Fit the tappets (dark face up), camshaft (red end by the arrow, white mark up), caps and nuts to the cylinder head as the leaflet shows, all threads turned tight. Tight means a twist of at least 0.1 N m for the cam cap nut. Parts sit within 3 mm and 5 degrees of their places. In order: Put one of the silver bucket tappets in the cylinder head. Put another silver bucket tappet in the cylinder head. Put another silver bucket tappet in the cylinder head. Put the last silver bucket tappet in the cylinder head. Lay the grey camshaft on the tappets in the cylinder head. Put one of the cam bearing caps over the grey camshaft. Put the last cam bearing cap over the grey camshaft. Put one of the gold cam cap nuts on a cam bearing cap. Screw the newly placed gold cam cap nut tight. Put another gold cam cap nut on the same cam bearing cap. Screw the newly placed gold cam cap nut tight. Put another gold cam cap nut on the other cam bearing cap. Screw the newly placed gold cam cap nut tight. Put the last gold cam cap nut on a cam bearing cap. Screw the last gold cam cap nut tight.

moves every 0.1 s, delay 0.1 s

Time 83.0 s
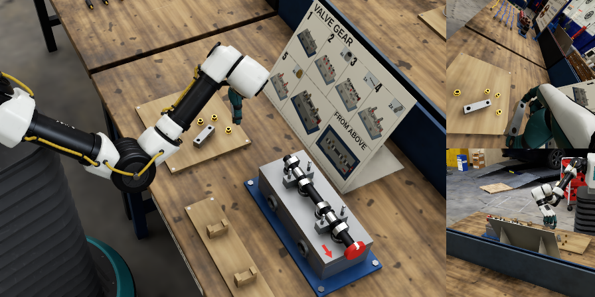C550 R513765507500600500495500600046t515506625i515587625m506545563r490543556l478541551e454748448

R520483471500521500500
R520484471500521499500
R520485472500521499500
R520487472500521500500
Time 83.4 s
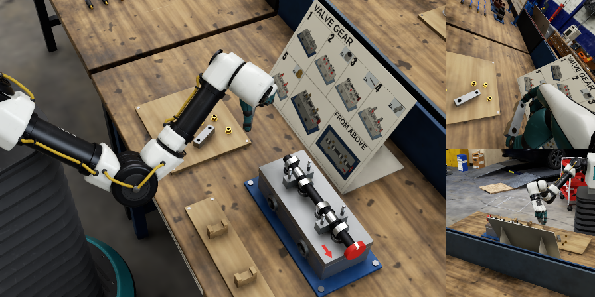C550 R523758494500600500526500597046t515506625i515587625m506545563r490543556l478541551e457745434

R520489472500520500500
R520491472500520500500
R520493471500521499500
R520494471500521499500
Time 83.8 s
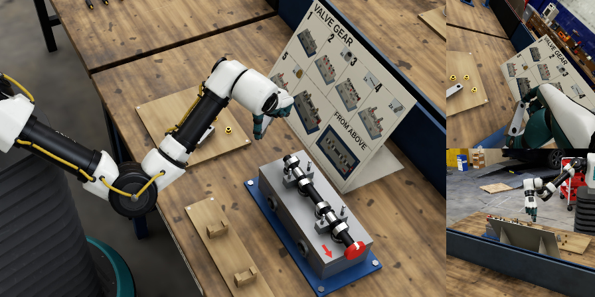C550 R531755483500600500551500586046t515506625i515587625m506545563r490543556l478541551e458741426

R519495472500520500500
R520497472500520500500
R520498472500521500500
R520498472500521499500
